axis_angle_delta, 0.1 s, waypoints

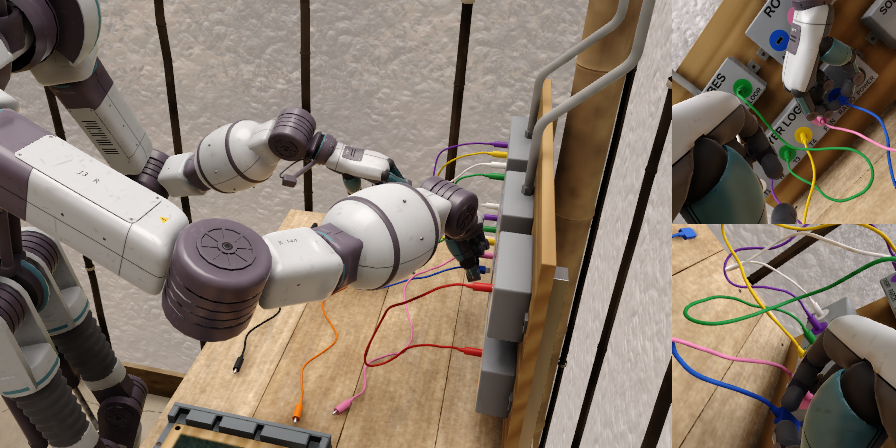R 831 32 116, 40 -3 -92, 23 97 7, 3, tips 24 40 133, 27 72 135, 9 55 79. L 667 180 170, 49 15 -86, -84 33 -42, 14, tips 24 -34 133, 26 -83 135, 9 -54 93. Base. Camera 571 -1038 872, -1 85 -52, 100 2 0

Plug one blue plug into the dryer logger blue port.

right position: 0.0 0.1 0.1; rotation: 0.61 -0.65 -0.46 0.4; gripper: 0.0; thumb: 0.2 1.8 -0.9; index: 0.3 -1.5 -0.9; middle: 0.0 0.0 0.0
left position: 0.0 0.1 -0.1; gripper: 1.5; thumb: -0.1 0.0 0.0; index: 0.0 -0.1 0.0; middle: 0.0 0.0 0.0
base: 0.1 0.0 0.0
